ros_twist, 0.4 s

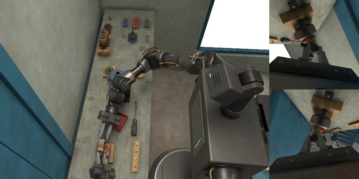R 538 -47 137, 22 90 -37, -86 -1 -52, 25. L 535 58 138, 28 -90 -33, 78 2 62, 25. Base. Camera 325 388 1265, 6 -54 -84, -100 -8 -1

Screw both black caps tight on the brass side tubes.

right_twist: {linear: {x: 0.002, y: 0.000, z: -0.002}, angular: {x: -0.02, y: 2.22, z: 0.01}}
right_gripper: {position: 0.000}
left_twist: {linear: {x: -0.001, y: 0.000, z: -0.009}, angular: {x: 0.03, y: -2.20, z: 0.01}}
left_gripper: {position: 0.000}
cmd_vel: {linear: {x: 0.000, y: 0.000}, angular: {z: 0.000}}
